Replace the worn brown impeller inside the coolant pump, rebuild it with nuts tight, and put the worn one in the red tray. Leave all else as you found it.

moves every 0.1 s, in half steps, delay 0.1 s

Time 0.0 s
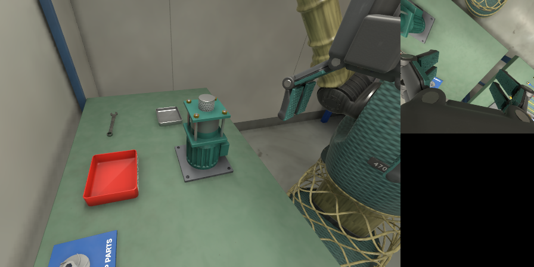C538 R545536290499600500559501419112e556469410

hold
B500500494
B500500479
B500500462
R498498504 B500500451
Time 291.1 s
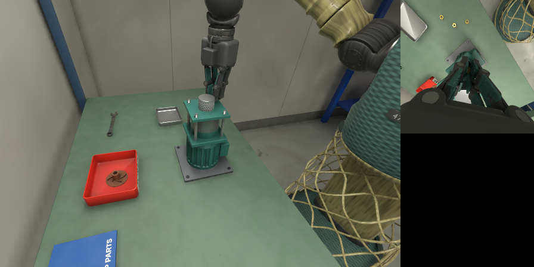C538 R515563373500600500562501422008e551468481

R502500498500606500500e516460479
R502500498500608500500e516460477
R502500498500610500500
R502500498500612500500e521450466
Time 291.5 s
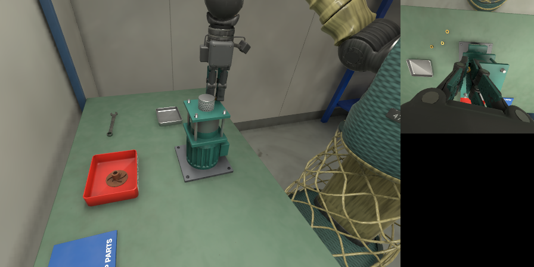C538 R515563373500600500486500401008e555458476

R502500498502612500500
R502500498502612500500e527446458
R502500498502614500500
R502500498500616500500e531440445
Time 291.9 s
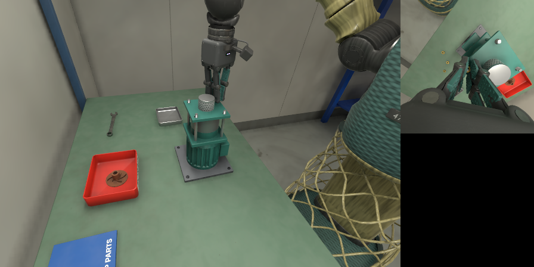C538 R515563373500600500417500444008e561446466

R502500498500618500500e535438439
R502500498502616500500e536438429
R502500498502614500500
R502500498502582500500e531454437
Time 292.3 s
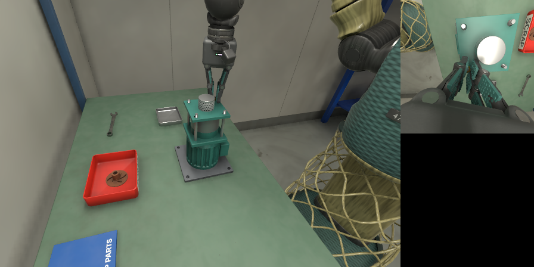C538 R515563373500600500404500527008e569433452

R502500498502536500500
R502500500500508500500
hold
R502500498500498500510
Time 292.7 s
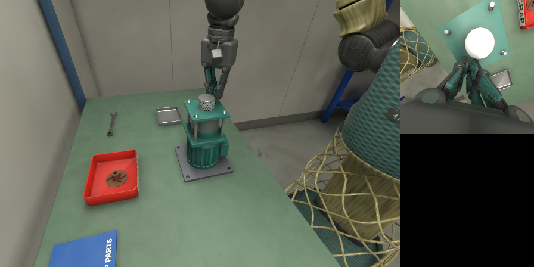C538 R515563373500600501410500543008e571431448

R502500498500498500508
hold
R500498500
R500498500500498500500
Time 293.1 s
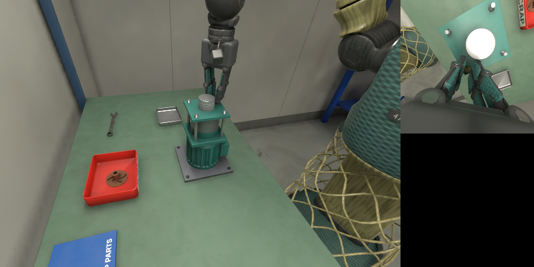C538 R515563373500600501409500543016e571431448

R500500500500466500500
R500500500500422500500e471540557
R500500500500396500500e460558576
R500500502500388500500
